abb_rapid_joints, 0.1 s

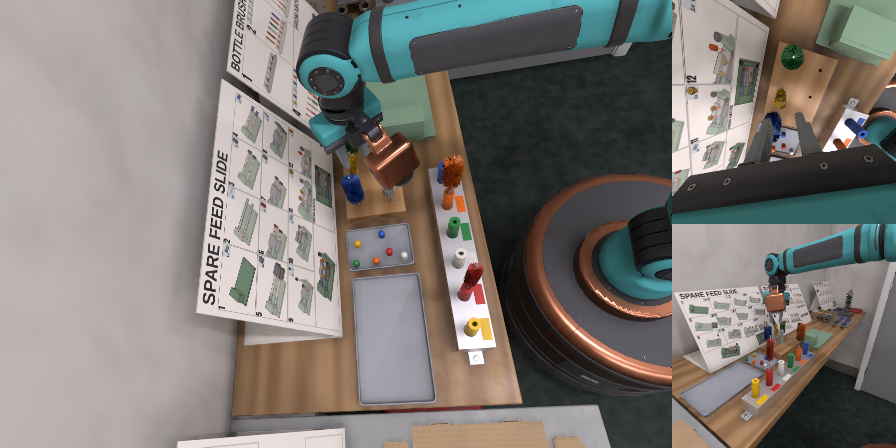R joints 26 6 94 0 80 -131, 654 -284 147, 0 0 -100, -97 -26 0, 31. Camera 709 144 731, 3 -46 -89, -94 29 -18
MoveAbsJ [25.6,6.0,94.3,-0.1,79.5,-130.6], vmax, fine, tool0;
g_MoveTo 31.1;

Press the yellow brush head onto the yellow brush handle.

MoveAbsJ [26.5,7.1,95.6,-0.1,77.2,-131.5], vmax, fine, tool0;
